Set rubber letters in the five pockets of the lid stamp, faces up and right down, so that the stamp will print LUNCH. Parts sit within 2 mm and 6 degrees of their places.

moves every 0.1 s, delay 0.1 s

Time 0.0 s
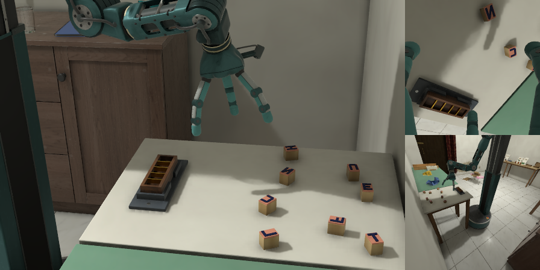C526 R512631532518596480492481402147t500416653i573542653m427542653e442580557

hold
R500495500499500498500t500506500i495497500m505497500
R500488500497500494500t500512500i490494500m510494500
R504478501494500489500t500511500i490494500m510494500
R512470501492500486500t500508500i491495500m509495500
R522466500491500484500t500506500i491495500m509495500
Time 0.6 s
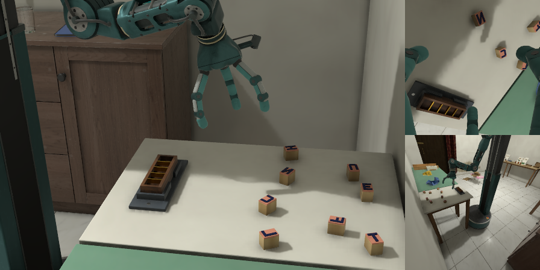C526 R513625532528592475489477403127t500428653i562536653m438536653e439581559

R530466499490500484500t500505500i491495500m509495500
R534468500490500483500t500506500i491495500m509495500
R535471500491500483500t500507500i491495500m509495500
R531476499492500484500t500508500i490494500m510494500
R523480499492500486500t500508500i490494500m510494500
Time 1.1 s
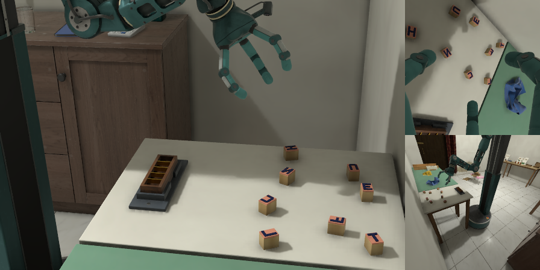C526 R530608532553575461481466408099t500438653i549528653m451528653e438582561

R513488500494500490500t500508500i490494500m510494500
Rt500508500i490494500m510494500
R501499500499500498500t500508500i489494500m511494500
Rt500510500i495497500m505497500
Rt500512500i495497500m505497500
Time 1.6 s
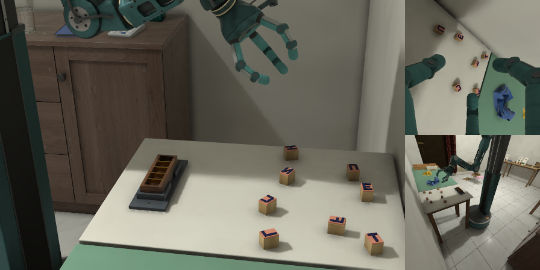C526 R535603531561565456476462411067t500451653i533519653m467519653e438582563

Rt500512500
R500502500t500502499i495497499m505497499
R500506500t500505498i491495497m509495497e500506500
R500512500t500502499i498499499m502499499e501512500
R500518500t500506499i497498499m503498499e501519500
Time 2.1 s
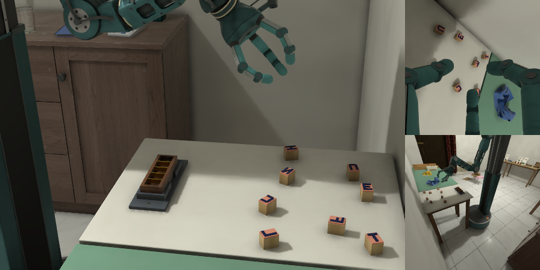C526 R535605531561565456476462411047t500463652i525515651m475515651e437583563

R500522500t500500501i504502501m496502501e500521500
R500527500t500500501i501501501m499501501e499522500
R500527500t500500501i504502501m496502501e499522500
R500524500e500522500
R500521500e500522500
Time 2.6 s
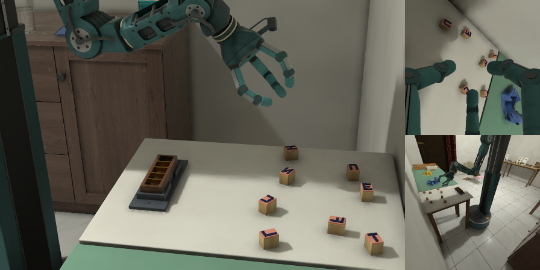C526 R535618531561566456476462411049t500465652i528516652m472516652e437593563

R500521500e500522500
R500522500e500522500
R500521500e501522500
R500521500e501522500
R500521500e501522500
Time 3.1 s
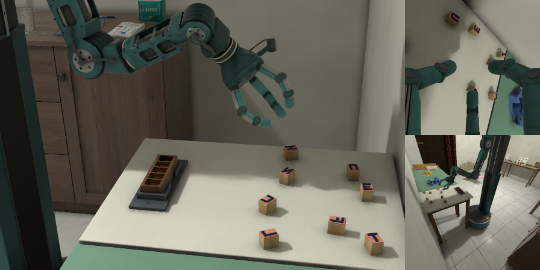C526 R535629531561565456476462411051t500466653i529517652m471517652e437605563

R500522500e500522500
R500521500e500522500
R500522500e500522500
R500522500e500522500
R500522500e500522500
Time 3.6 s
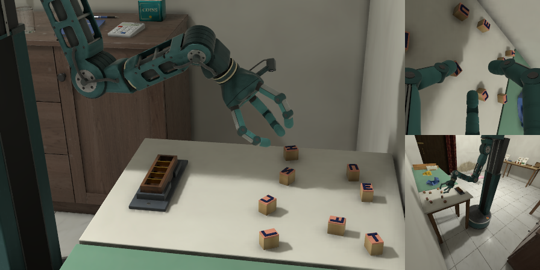C526 R535640531561565456476462411051t500466653i529517652m471517652e437616563

R500522500e500522500
R500520500e501522500
R500517500e502521499
R500511500e502516499
Re501508499
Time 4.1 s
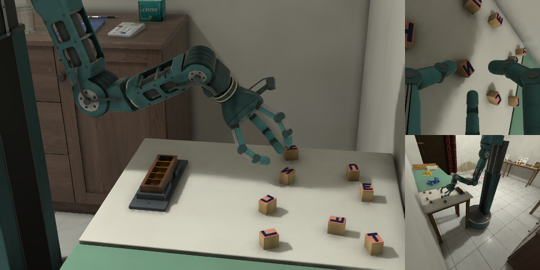C526 R535650531561565456476462411051t500466653i529517652m471517652e437627563

R500501500
hold
hold
hold
R505506495500501500500
R509511490500502500500
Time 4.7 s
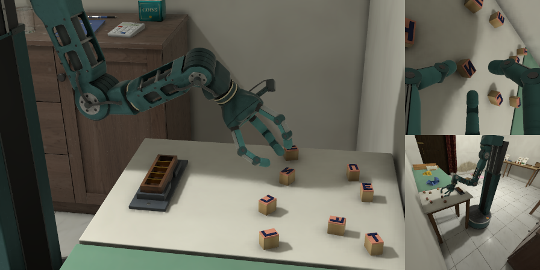C526 R535651531561565456476462411051t500466653i529517652m471517652e438629563

R511514488500502500500
R510513490500502500500
R509509493
R506507495t500503500i498499500m502499500
R504505497t500509500i493496500m507496500
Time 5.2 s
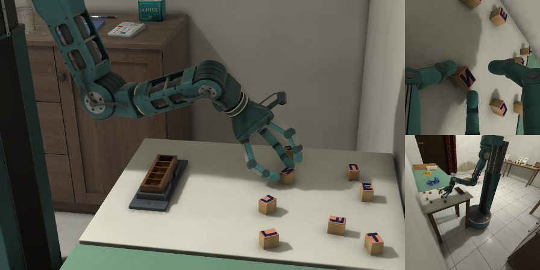C526 R540657526560565454473462411051t500466653i529517652m471517652e441628561

R503503498t500512500i490494500m510494500
Rt500511500i490494500m510494500
Rt500504499i496497499m504497499
Rt500505497i495497497m508496496
Ri496498497
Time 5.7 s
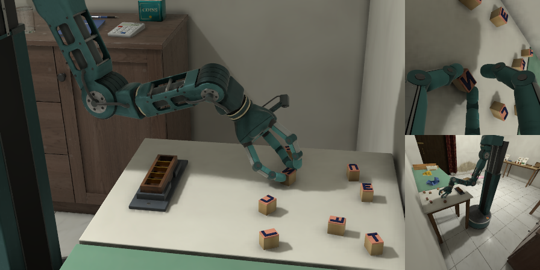C526 R541658526560565454473462411031t500476653i519511652m478513653e442628560

Rt500508497i494497498m510494496
Rm509495497
R500499500
R499491500501505500500
R497481500501510500500
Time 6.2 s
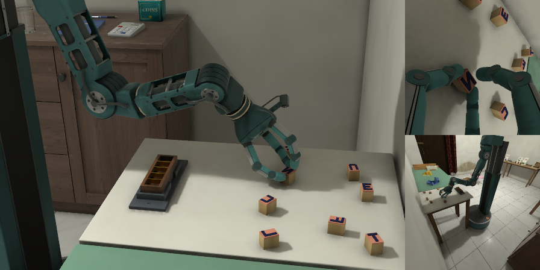C526 R541658526560566454473462411025t500477652i512507649m478513653e442628560

R487472501500514500500
R474470502500516500500
R460474502500518500500
R452481501500519500500
R448488501500519500500
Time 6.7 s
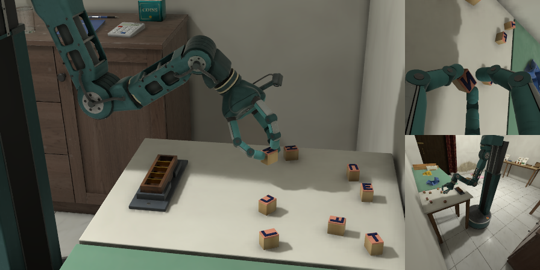C526 R529644526545566440450463422025t500477652i512507649m478513653e439629564

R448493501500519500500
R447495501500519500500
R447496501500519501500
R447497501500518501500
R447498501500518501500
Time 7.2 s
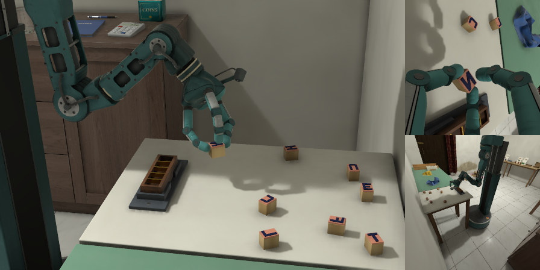C526 R501641526523566429427463442025t500477652i512507649m478513653e423633569

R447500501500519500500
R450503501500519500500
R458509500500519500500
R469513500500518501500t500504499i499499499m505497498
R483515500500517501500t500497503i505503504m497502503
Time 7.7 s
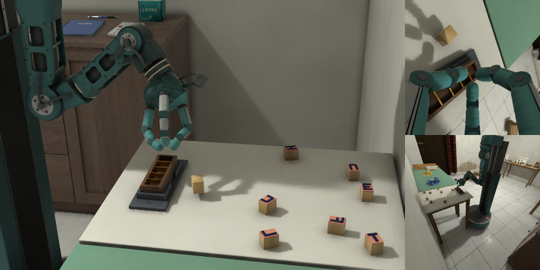C526 R475643526499567426412464468014t500484650i512507649m487508649e407633573

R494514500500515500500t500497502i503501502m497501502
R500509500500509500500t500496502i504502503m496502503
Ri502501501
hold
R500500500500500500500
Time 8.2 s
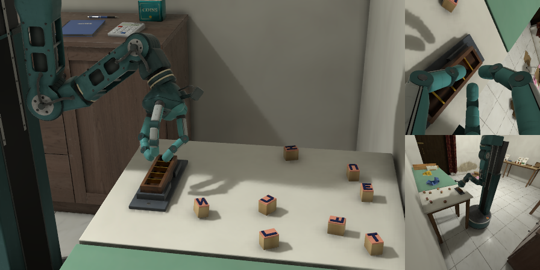C526 R472647526486567427408464484021t500480652i516509652m483510653e406633573

R500500500
Rt500499500i502501500m498501500
R500495500500504500500t500493500i507504500m494504500
R501489499500509500500t500488500i511506500m489506500
R505483496500514500500t500488500i511506500m489506500
